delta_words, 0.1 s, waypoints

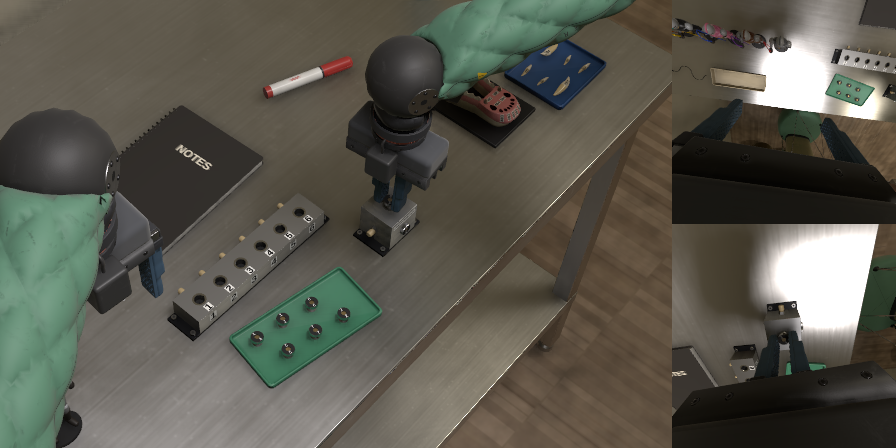R 105 1077 848, -1 100 0, 82 1 -57, 15. L -178 841 516, 0 100 0, 72 0 70, 110. Camera 1147, 3 80 60, 100 -4 0

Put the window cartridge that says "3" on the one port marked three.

R right 1 up 2 away 1 ccw 38 close 14 L down 1 tipaway 0
